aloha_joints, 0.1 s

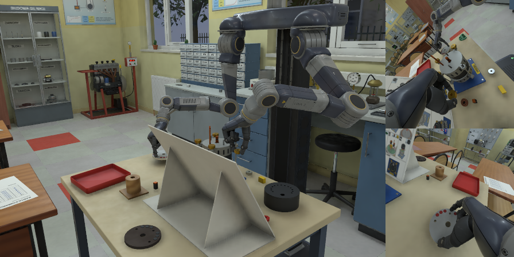R joints -7 10 35 84 34 -76 -35, 473 -225 866, -7 38 -92, 98 18 0, 54, tips 15 1 125, 16 93 126, 7 45 63, -10 43 56, -22 41 51. L joints 68 48 -80 96 80 -83 -61, 422 198 982, 1 1 -100, -15 99 0, 10, tips 15 -28 124, 15 -61 125, 7 -45 63, -10 -42 56, -22 -42 51. Torso joints 699. Base. Camera 1138 953 1360, -55 -79 -28, -81 58 -3
[1.182, 0.844, -1.388, 1.673, 1.403, -1.447, -1.062, 0.11, 0.015, -0.028, 0.124, 0.015, -0.061, 0.125, 0.007, -0.045, 0.063, -0.010, -0.042, 0.056, -0.022, -0.042, 0.051, -0.120, 0.172, 0.616, 1.469, 0.592, -1.319, -0.613, 0.56, 0.015, 0.001, 0.125, 0.016, 0.093, 0.126, 0.007, 0.045, 0.063, -0.010, 0.043, 0.056, -0.022, 0.041, 0.051, 0.699, 0.000, 0.000, 0.000]

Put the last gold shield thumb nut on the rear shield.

[1.167, 0.835, -1.408, 1.811, 1.402, -1.482, -0.969, 0.00, 0.016, -0.038, 0.122, 0.017, -0.052, 0.122, 0.007, -0.045, 0.063, -0.010, -0.042, 0.057, -0.022, -0.042, 0.051, -0.119, 0.171, 0.616, 1.468, 0.593, -1.317, -0.614, 0.40, 0.016, 0.028, 0.124, 0.017, 0.065, 0.125, 0.007, 0.045, 0.063, -0.011, 0.043, 0.057, -0.021, 0.041, 0.051, 0.700, 0.000, 0.000, 0.000]
